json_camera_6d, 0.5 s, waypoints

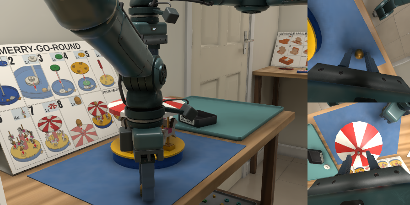R -18 -58 736, 2 98 22, -59 19 -78, 44. L -13 154 589, 2 97 22, 13 22 -97, 39. Base. Camera 293, -1 -98 -22
{"right": {"position": [-0.018, -0.058, 0.736], "rotation": [0.807, 0.114, -0.580, -0.591, 0.187, -0.785], "gripper": 0.044}, "left": {"position": [-0.013, 0.154, 0.589], "rotation": [0.991, -0.046, 0.124, 0.131, 0.219, -0.967], "gripper": 0.039}, "base": [0.000, 0.000, 0.000]}

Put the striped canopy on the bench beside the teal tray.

{"right": {"position": [-0.016, -0.029, 0.742], "rotation": [0.806, 0.120, -0.579, -0.592, 0.184, -0.785], "gripper": 0.044}, "left": {"position": [-0.016, 0.115, 0.579], "rotation": [0.991, -0.047, 0.123, 0.131, 0.221, -0.967], "gripper": 0.042}, "base": [0.000, 0.000, 0.000]}
